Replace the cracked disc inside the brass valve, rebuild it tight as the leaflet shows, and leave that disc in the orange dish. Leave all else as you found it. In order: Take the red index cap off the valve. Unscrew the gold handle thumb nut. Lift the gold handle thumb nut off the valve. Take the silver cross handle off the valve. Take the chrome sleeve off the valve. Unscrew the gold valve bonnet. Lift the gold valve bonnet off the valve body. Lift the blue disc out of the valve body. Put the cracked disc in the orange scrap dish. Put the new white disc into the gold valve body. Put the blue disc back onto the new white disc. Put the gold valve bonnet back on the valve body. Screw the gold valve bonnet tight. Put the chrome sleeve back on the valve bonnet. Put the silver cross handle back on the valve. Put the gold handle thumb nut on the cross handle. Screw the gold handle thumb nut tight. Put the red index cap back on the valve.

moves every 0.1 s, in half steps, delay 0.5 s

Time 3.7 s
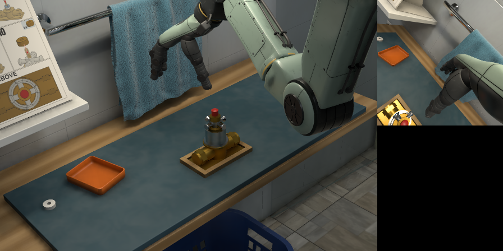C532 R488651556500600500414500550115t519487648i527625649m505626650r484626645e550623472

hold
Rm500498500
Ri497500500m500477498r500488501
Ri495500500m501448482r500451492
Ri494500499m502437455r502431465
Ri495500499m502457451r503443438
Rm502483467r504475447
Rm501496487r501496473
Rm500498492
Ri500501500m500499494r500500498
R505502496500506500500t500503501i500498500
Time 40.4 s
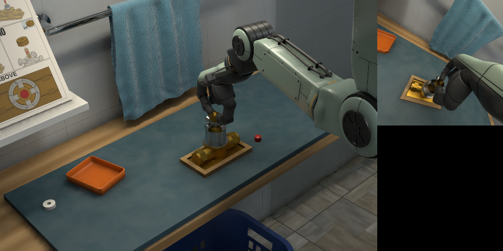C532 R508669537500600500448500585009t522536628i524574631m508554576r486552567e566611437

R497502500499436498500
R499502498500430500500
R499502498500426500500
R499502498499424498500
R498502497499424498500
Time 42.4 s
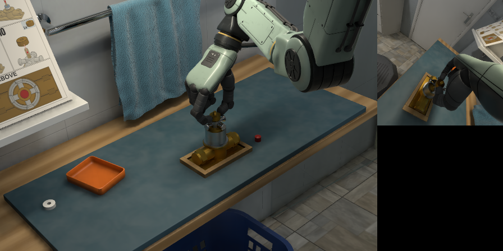C532 R506669537500600499422500438013t521534629i524576631m508554576r486552567e551606479

R503498500503574500500r500498504
R503498500503572500500r500499502
R501498502504570502500m499500501
R501498502504564502500
R500498500503558500500m500500501
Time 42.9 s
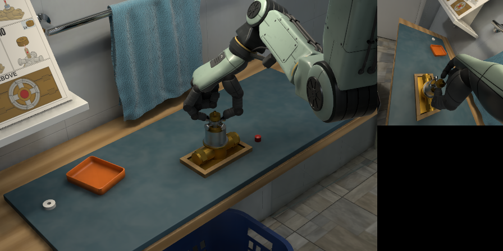C532 R507669537501600499400501502020t522528629i523583630m508552588r487550577e557611461

R500498500503554500500
R502498499503552500500
R501498502503548500500
R500498500503548500500
R500498500501548502500
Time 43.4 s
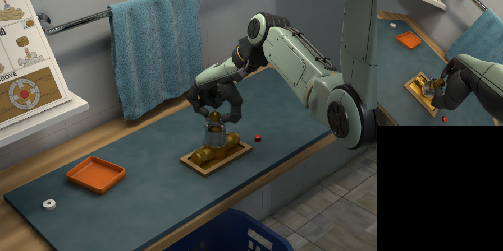C532 R507669537500600499421501562020t522529629i523583630m508553589r487548579e562612443

R500498500500546500500
R502500499502548499500
R500500497502550499500
R499500498500550500500
R499500498500554500500
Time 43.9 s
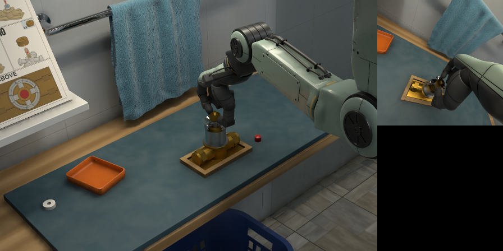C532 R508669537500600500459500591020t522529629i523583630m508553590r487548579e567611437

R499500498499560498500
R499500498499564498500
R499500498499570498500
R498500497497572500500t500503500i500497500
R498500497497574500500t500505500i500495500
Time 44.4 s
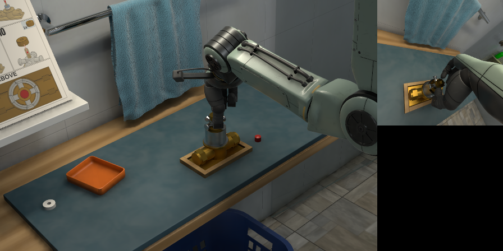C532 R508669537500600500501500600020t522529629i523583630m508553590r487548579e567612440

R499500498499564498500i500495500
R497500500499544498500i500495500
R499500498497526500500t500502499i500495500
Ri501495500
Rt500503500i500499500
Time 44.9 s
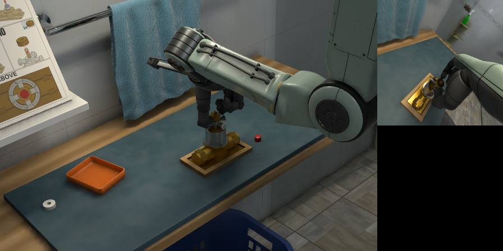C532 R508669536499600500566500575017t522531629i523582630m508553590r487548579e557612451

R500500500t501502499i501497498m500500499
Rt501506497i501493496m500499496r500500497
R500500500500492500500t501509496i502490495r500500496
R500500500500474500500m500500496
R501500502500454500500t501510496i502489495m500500496r500500497
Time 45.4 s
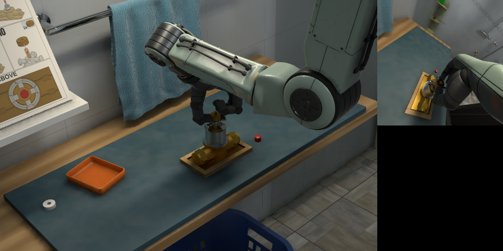C532 R508669536500600500585500552010t522535629i524575631m508553590r487548579e548611458

R500500503500436500500i502489496m500500496r500500497
R500500503501428502500m500500496r500500497
R500500503501426502500m500500496r500501497
R500500503500430500500
R498500501501436502500m500500497r500501497
R498500501501440502500
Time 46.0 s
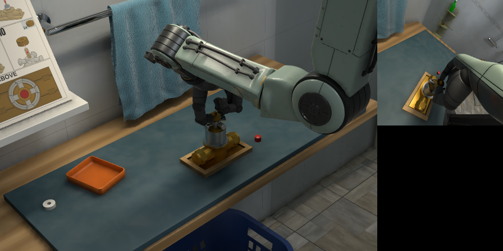C532 R508669536500600500577500564008t523536628i524574630m508552585r487548576e553612455

R498500501501444502500m500501498r500501497
R498500501501450502500
R498500501500452500500
R498500501500452500500i501489494m500501499r500501499
R497500500498452501500
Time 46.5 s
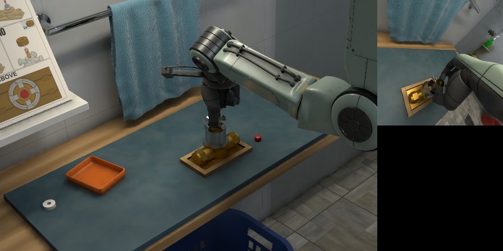C532 R508669537500600500515500599008t523536628i524574631m508552578r487549570e566612442

R497500500498452501500
R497500500500452500500
R499500498500452500500
R499500498500450500500
R497502500499448498500
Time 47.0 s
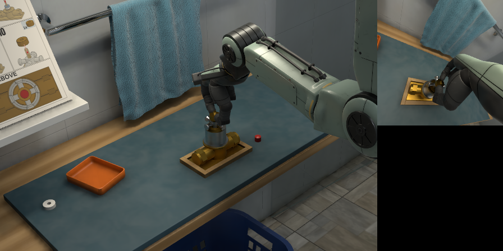C532 R508669537500600500465500594008t523536628i524574631m508553576r487551567e567611437

R499500498499444498500
R499500498499440498500
R497502500499434498500
R498500497500428500500
R498500497500424500500
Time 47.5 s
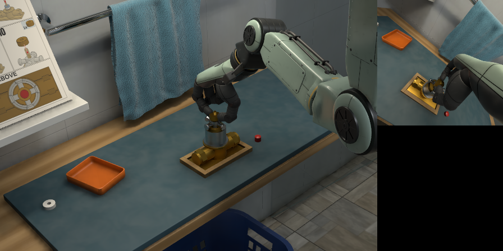C532 R507669537500600500426499568009t523536628i524574631m508554576r487551567e564612440

R498500497499424498500
R498500497499424498500
R498500497499424498500
R499500496499426498500
R500500497499428498500t500507498i502491496
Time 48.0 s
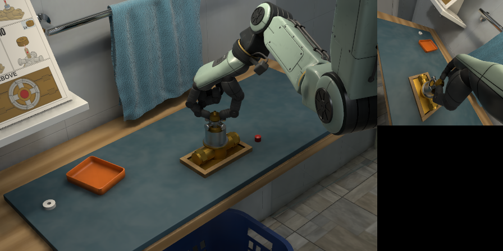C532 R507669538500600501401500513009t523536628i524574631m508554576r487551567e559612455

R500500497499450498500t500503499i501496498
R500500497499476498500t500499500i500501500
R502500499500496500500
R500500500500510500500t500499500
R500500500500526500500i500501500
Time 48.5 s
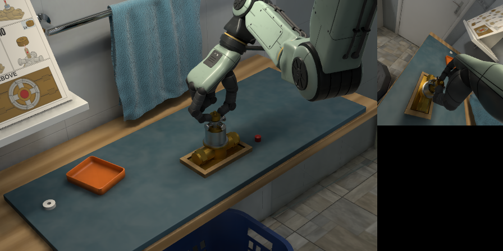C532 R506669537500600501414500449009t523536628i524574630m508554576r487551567e552608476

R501500502502540499500t500497500i499503500
R501500502502556499500t501493499i499508499m500499503r500499503
R501500502501568502500t500492500i499507500m500498508r500497507
R503500500501572502500t500497500i500504500m500498509r500498509
R503500500501574502500t500501500m500500507r500499507
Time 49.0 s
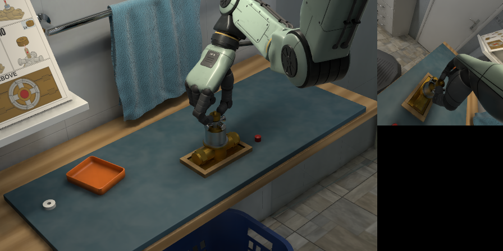C532 R506669537500600500432500427011t522535629i524576631m508554576r487551567e550606482

R501500502501574502500m500501506r500500505
R502500503502574499500t500502500i500499500r500500503
R503498500502574499500r500500502
R502498499503572500500
R502498499503566500500
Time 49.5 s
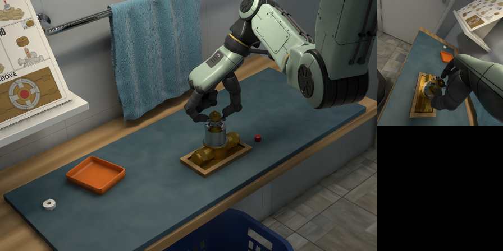C532 R507669537501600499404500473022t522527628i523584630m508552583r487549574e556610468

R503500500503560500500
R501500502503556500500
R500498500503552500500
R500498500503548500500
R502500499503548500500
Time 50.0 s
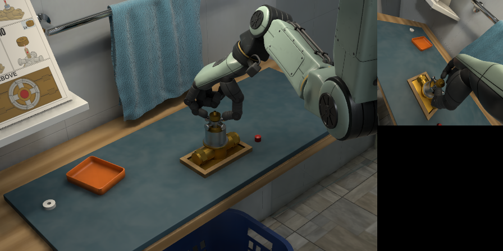C532 R507669537501600499409501542019t522530628i523583630m508553589r487549579e561612448

R502500499502548499500
R500498500502546499500
R499500498500546500500
R500502497500548500500
R500500500502550499500
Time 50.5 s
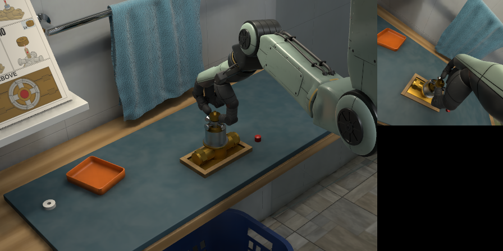C532 R508669537500600499442501582019t522530628i523583630m508553589r487549579e565612438

R500498500500552500500
R499500498500558500500
R499502496499562498500
R498500497499566498500
R499500498499570498500i500499500
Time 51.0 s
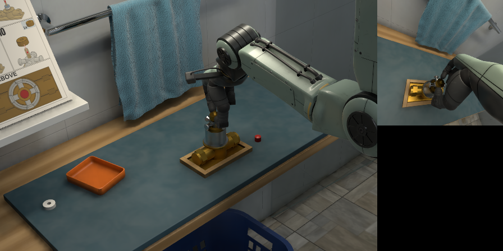C532 R508669537500600499485500599019t522530628i523583630m508553589r487549579e568611438

R499500498497572500500t500504500i501495500
R496500498497572500500
R497500500499558498500t500504500i501495500
R499500498499538498500i500495500
R500500497497518500500t500497500i500495500
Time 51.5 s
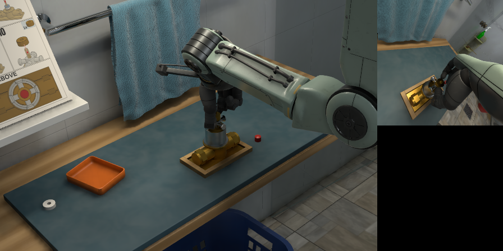C532 R508669536500600501541500591019t522530628i523583630m508553589r487549579e562612447

R500500500497506500500t500499500i500499500
Rt501504499i501496498m500500498r500500498
Rt501509497i502492496m500500496r500500496
Rt501510496i502490495
Rm500500496r500500497
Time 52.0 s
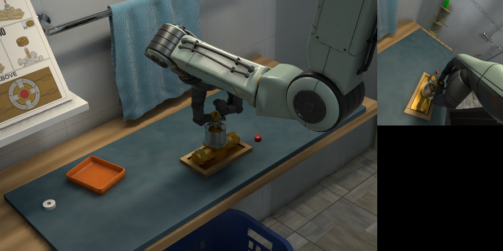C532 R508669536500600501584499554011t522534628i524576631m508553589r487549579e549611458

R500500500500492500500t501510497i501489495m500500496r500500497
R500500500500474500500m500500496r500500497
R501500502500456500500m500500496r500501497
R501500502500438500500m500500496r500501497
R501500502500428500500
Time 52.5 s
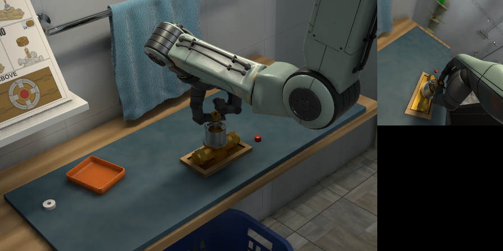C532 R508669536500600500585500552010t522535628i525575630m508553586r487549576e548611459

R501500502501426502500i502488495m500501497r500501497
R500500503501430502500
R500500503501436502500
R498500501501440502500r500501499
R498502501501444502500
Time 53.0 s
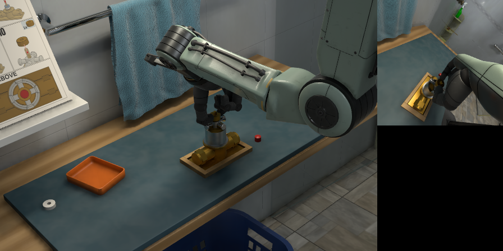C532 R508669536500600500564500577009t523536628i524575630m508553579r487550571e555612452

R498502501500448500500
R500500500500452500500
R500502500500452500500
R498502501500452500500
R500502500498454501500
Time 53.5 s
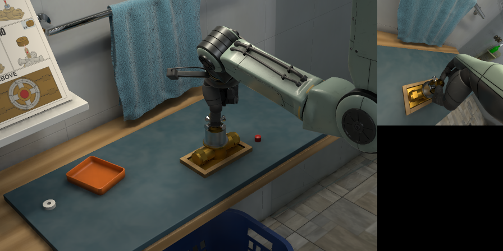C532 R508668537500600500504500600009t523536628i524574631m508554576r487551568e566612441

R500502500498454501500
R499502498500452500500
R499502498500450500500
R499502498500446500500
R499502498499444498500
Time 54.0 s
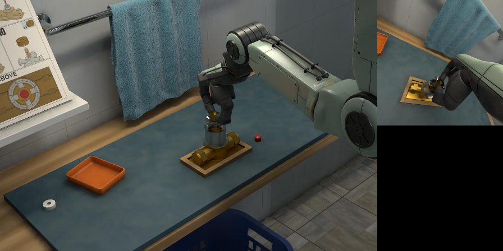C532 R508668537501600500462500592009t523536628i524574631m508554576r487551568e567611437

R499502498499440498500
R499502498499434498500
R499502498499428498500
R499502498500426500500
R499502498500424500500
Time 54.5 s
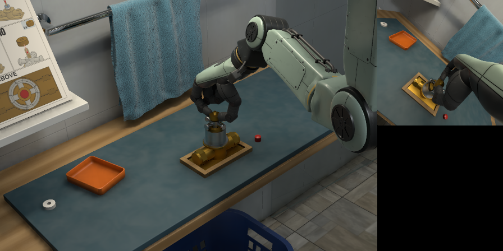C532 R507668537500600500424500565009t523536628i524574631m508554576r487551568e563612442

R499502498499424498500
R499502498498424497500
R500502497499424498500
R500502497499426498500t499508497i502490495
R500500497499448498500t500503499i501496498
